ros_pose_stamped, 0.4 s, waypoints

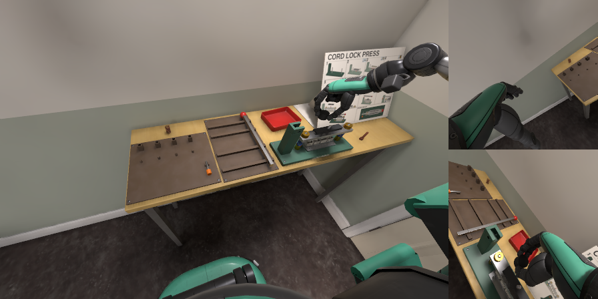R 444 -480 163, 1 0 -100, 90 43 1, 19, tips 15 29 124, 24 63 125, 5 64 125, -10 43 56, -22 42 51. L 351 349 370, 0 0 -100, -100 0 0, 96, tips 15 12 123, 21 -106 124, 4 -106 125, -13 -107 122, -28 -104 102. Base. Head -18 42. Camera 144 -26 479, 60 -23 -77, -31 -95 5
right_pose: {position: {x: 0.4436, y: -0.4797, z: 0.1626}, orientation: {x: 0.536, y: 0.844, z: 0.004, w: 0.003}}
right_gripper: {position: 0.0194}
right_thumb: {thumb_x: 0.0148, thumb_y: 0.0290, thumb_z: 0.1237}
right_index: {index_x: 0.0239, index_y: 0.0627, index_z: 0.1255}
right_middle: {middle_x: 0.0055, middle_y: 0.0642, middle_z: 0.1247}
right_ring: {ring_x: -0.0101, ring_y: 0.0426, ring_z: 0.0561}
right_little: {little_x: -0.0220, little_y: 0.0418, little_z: 0.0508}
left_pose: {position: {x: 0.3511, y: 0.3490, z: 0.3704}, orientation: {x: 0.707, y: -0.707, z: 0.001, w: 0.001}}
left_gripper: {position: 0.0960}
left_thumb: {thumb_x: 0.0151, thumb_y: 0.0120, thumb_z: 0.1231}
left_index: {index_x: 0.0211, index_y: -0.1057, index_z: 0.1242}
left_middle: {middle_x: 0.0040, middle_y: -0.1062, middle_z: 0.1253}
left_ring: {ring_x: -0.0125, ring_y: -0.1069, ring_z: 0.1215}
left_little: {little_x: -0.0281, little_y: -0.1044, little_z: 0.1022}
base: {forward: 0.0000, left: 0.0000, turn_left: 0.000}
head: {pan: -0.315, tilt: 0.734}

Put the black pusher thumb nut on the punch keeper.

right_pose: {position: {x: 0.4348, y: -0.5340, z: 0.1393}, orientation: {x: 0.520, y: 0.854, z: 0.003, w: 0.004}}
right_gripper: {position: 0.0044}
right_thumb: {thumb_x: 0.0160, thumb_y: 0.0437, thumb_z: 0.1190}
right_index: {index_x: 0.0226, index_y: 0.0549, index_z: 0.1233}
right_middle: {middle_x: 0.0054, middle_y: 0.0567, middle_z: 0.1220}
right_ring: {ring_x: -0.0106, ring_y: 0.0420, ring_z: 0.0559}
right_little: {little_x: -0.0216, little_y: 0.0417, little_z: 0.0507}
left_pose: {position: {x: 0.3512, y: 0.3491, z: 0.3702}, orientation: {x: 0.707, y: -0.707, z: 0.001, w: 0.002}}
base: {forward: -0.0001, left: 0.0000, turn_left: 0.000}
